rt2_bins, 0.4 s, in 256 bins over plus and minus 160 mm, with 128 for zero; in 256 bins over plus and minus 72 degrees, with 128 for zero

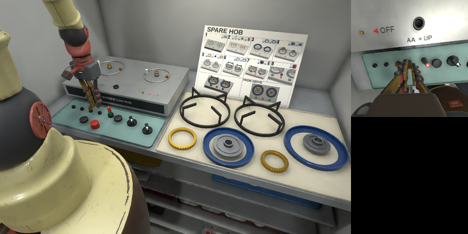R 470 174 874, 0 1 -100, -17 -98 -1, 9. Base. Camera -120 -295 1381, 73 17 -66, 22 -98 -1

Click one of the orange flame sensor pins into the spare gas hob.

0 164 129 174 128 128 128 255 128 128 128
